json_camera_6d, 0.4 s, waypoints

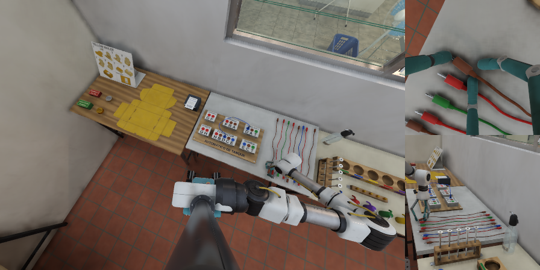R 509 264 1069, 0 40 92, 34 -86 37, 33, tips 0 -39 199, 13 7 200, -14 8 199. Base. Camera 1107, -1 -36 -93
{"arm": {"position": [0.509, 0.264, 1.069], "rotation": [-0.942, -0.308, 0.132, 0.335, -0.864, 0.375], "gripper": 0.033, "thumb": [0.000, -0.039, 0.199], "index": [0.013, 0.007, 0.200], "middle": [-0.014, 0.008, 0.199]}, "base": [0.000, 0.000, 0.000]}

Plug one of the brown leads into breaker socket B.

{"arm": {"position": [0.510, 0.265, 1.070], "rotation": [-0.942, -0.308, 0.132, 0.335, -0.865, 0.374], "gripper": 0.037, "thumb": [0.000, -0.041, 0.200], "index": [0.013, 0.007, 0.200], "middle": [-0.013, 0.008, 0.200]}, "base": [0.000, 0.000, 0.000]}
